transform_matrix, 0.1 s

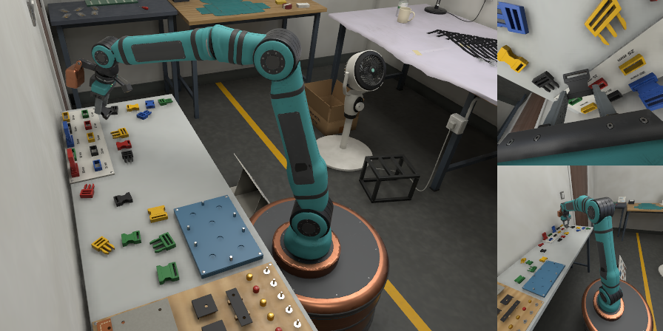R 399 -720 924, 13 -31 -94, 82 56 -8, 46. Base. Camera 1007 482 1632, -61 -51 -60, -66 75 4
matrix: -0.552 0.824 0.127 0.399 0.767 0.561 -0.313 -0.720 -0.329 -0.076 -0.941 0.924; gripper: 0.046
base: 0.000 0.000 0.000

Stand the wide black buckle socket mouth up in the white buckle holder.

matrix: -0.645 0.643 0.413 0.444 0.464 0.759 -0.457 -0.734 -0.608 -0.103 -0.788 0.930; gripper: 0.036
